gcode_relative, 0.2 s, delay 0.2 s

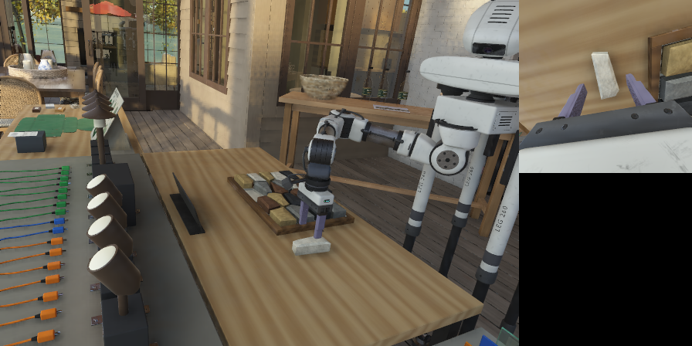R 721 -14 77, 1 0 -100, -2 -100 0, 72. Base. Camera 1261 737 564, -41 -84 -35, -91 41 8

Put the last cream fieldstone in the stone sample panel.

G91 G1 X0.0 Y0.3 Z-10.1 A0.0 B0.0 C0.0 S55.7
